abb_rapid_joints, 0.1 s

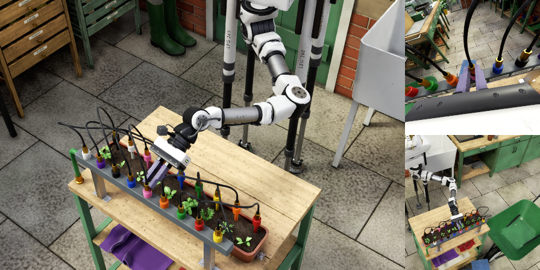R joints -46 81 75 90 129 49 -33, 984 -33 1064, 85 -25 -46, -28 -96 0, 13. Torso joints 643. Base. Camera 1743 504 2199, -63 -30 -72, -43 90 -1
MoveAbsJ [-45.5,81.3,75.0,89.9,129.4,49.3,-33.5], vmax, fine, tool0;
g_MoveTo 12.7;
Set_torso [643.1];
Set_base [0.0,0.0,0.0];

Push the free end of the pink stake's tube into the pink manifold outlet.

MoveAbsJ [-44.4,81.3,76.1,87.8,127.8,50.3,-32.5], vmax, fine, tool0;
g_MoveTo 0.0;
Set_torso [642.0];
Set_base [0.1,0.0,0.0];
